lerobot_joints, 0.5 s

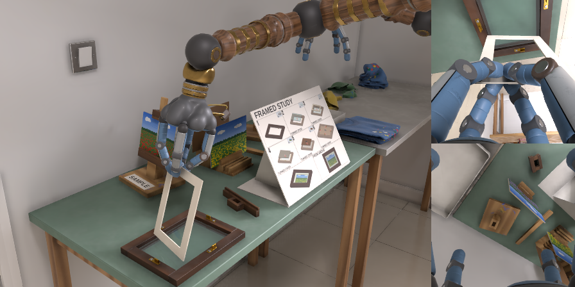R joints 37 64 -65 97 65 -115 -41, 717 -196 1131, 0 0 -100, 0 100 0, 195, tips 0 -110 179, 109 0 179, 0 109 179, -109 0 179. L joints -10 74 98 103 -69 -70 -58, 529 700 988, 4 27 -96, -79 -59 -20, 3, tips 0 12 177, 11 1 177, 0 -11 178, -11 -1 178. Torso joints 455. Base. Camera -210 1306 1433, 66 -65 -37, -70 -71 0
{"right_j1.pos": 36.8, "right_j2.pos": 64.2, "right_j3.pos": -64.9, "right_j4.pos": 97.1, "right_j5.pos": 64.7, "right_j6.pos": -115.5, "right_j7.pos": -41.3, "right_grip.pos": 100, "right_thumb_x.pos": 0.0, "right_thumb_y.pos": -109.6, "right_thumb_z.pos": 178.9, "right_index_x.pos": 109.4, "right_index_y.pos": 0.0, "right_index_z.pos": 179.0, "right_middle_x.pos": 0.0, "right_middle_y.pos": 109.4, "right_middle_z.pos": 179.0, "right_ring_x.pos": -109.4, "right_ring_y.pos": 0.0, "right_ring_z.pos": 179.0, "left_j1.pos": -9.6, "left_j2.pos": 74.0, "left_j3.pos": 98.1, "left_j4.pos": 102.9, "left_j5.pos": -68.7, "left_j6.pos": -70.2, "left_j7.pos": -58.0, "left_grip.pos": 2, "left_thumb_x.pos": 0.0, "left_thumb_y.pos": 11.7, "left_thumb_z.pos": 176.9, "left_index_x.pos": 11.4, "left_index_y.pos": 0.6, "left_index_z.pos": 177.4, "left_middle_x.pos": -0.4, "left_middle_y.pos": -11.3, "left_middle_z.pos": 177.5, "left_ring_x.pos": -11.4, "left_ring_y.pos": -0.6, "left_ring_z.pos": 178.1, "t1.pos": 455.2, "forward.pos": 0.0, "left.pos": 0.0, "turn_left.pos": 0.0}

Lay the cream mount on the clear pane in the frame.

{"right_j1.pos": 36.8, "right_j2.pos": 64.2, "right_j3.pos": -64.9, "right_j4.pos": 97.1, "right_j5.pos": 64.7, "right_j6.pos": -115.5, "right_j7.pos": -41.3, "right_grip.pos": 100, "right_thumb_x.pos": 0.0, "right_thumb_y.pos": -109.6, "right_thumb_z.pos": 178.9, "right_index_x.pos": 109.4, "right_index_y.pos": 0.0, "right_index_z.pos": 179.0, "right_middle_x.pos": 0.0, "right_middle_y.pos": 109.4, "right_middle_z.pos": 179.0, "right_ring_x.pos": -109.4, "right_ring_y.pos": 0.0, "right_ring_z.pos": 179.0, "left_j1.pos": -8.0, "left_j2.pos": 72.2, "left_j3.pos": 97.8, "left_j4.pos": 98.3, "left_j5.pos": -70.4, "left_j6.pos": -67.1, "left_j7.pos": -49.5, "left_grip.pos": 0, "left_thumb_x.pos": 0.0, "left_thumb_y.pos": -2.8, "left_thumb_z.pos": 167.2, "left_index_x.pos": -10.6, "left_index_y.pos": -4.4, "left_index_z.pos": 163.4, "left_middle_x.pos": -0.3, "left_middle_y.pos": 11.6, "left_middle_z.pos": 161.4, "left_ring_x.pos": 13.6, "left_ring_y.pos": 3.4, "left_ring_z.pos": 161.1, "t1.pos": 455.2, "forward.pos": 0.0, "left.pos": 0.1, "turn_left.pos": 0.0}
